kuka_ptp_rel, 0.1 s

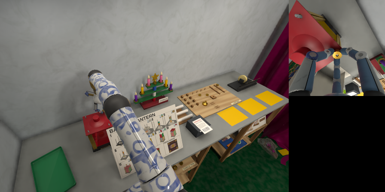R joints -8 64 -8 41 8 76 75, 696 59 201, -1 1 -100, 30 -95 -1, 19, tips 0 -17 146, 16 10 146, -15 9 147. Torso joints 580. Base. Camera 16 113 857, 68 -34 -65, -45 -89 0

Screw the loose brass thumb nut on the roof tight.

PTP_REL {A1 -0.57, A2 -0.22, A3 -1.81, A4 0.54, A5 1.71, A6 -0.14, A7 11.04}
GRIP(4.4)
